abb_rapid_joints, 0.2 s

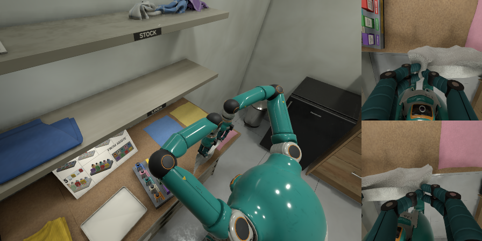R joints 142 71 -86 122 -58 88 -13, 376 -126 233, 0 0 -100, 4 -100 0, 0, tips 0 -5 142, 12 7 145, -12 6 144. L joints 144 51 -84 113 -58 85 2, 367 15 233, 0 -1 -100, 4 -100 1, 0, tips 0 8 143, 12 -10 145, -12 -9 144. Torso joints 393. Base. Camera 115 475 949, 50 -51 -70, -68 -73 5
T_ROB_R: MoveAbsJ [142.0,71.2,-85.6,122.0,-58.2,87.9,-12.5], vmax, fine, tool0;
T_ROB_R: g_MoveTo 0.0;
T_ROB_R: Set_thumb [0.0,-4.9,141.6];
T_ROB_R: Set_index [11.5,6.7,144.8];
T_ROB_R: Set_middle [-11.5,5.8,144.3];
T_ROB_L: MoveAbsJ [144.1,51.5,-84.0,112.7,-57.9,84.6,2.3], vmax, fine, tool0;
T_ROB_L: g_MoveTo 0.0;
T_ROB_L: Set_thumb [0.0,7.7,142.6];
T_ROB_L: Set_index [11.5,-9.7,144.6];
T_ROB_L: Set_middle [-11.5,-8.9,144.2];
Set_torso [392.9];
Set_base [0.0,0.0,0.0];

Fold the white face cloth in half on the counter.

T_ROB_R: MoveAbsJ [140.4,70.2,-86.3,121.0,-60.1,87.0,-13.2], vmax, fine, tool0;
T_ROB_R: Set_thumb [0.0,11.6,132.1];
T_ROB_R: Set_index [11.5,-9.0,137.2];
T_ROB_R: Set_middle [-11.5,-7.9,137.9];
T_ROB_L: MoveAbsJ [143.3,51.5,-85.8,112.2,-59.2,83.3,0.8], vmax, fine, tool0;
T_ROB_L: Set_thumb [0.0,-6.0,135.5];
T_ROB_L: Set_index [11.5,2.5,139.3];
T_ROB_L: Set_middle [-11.5,2.2,139.4];
Set_base [0.0,0.2,0.0];
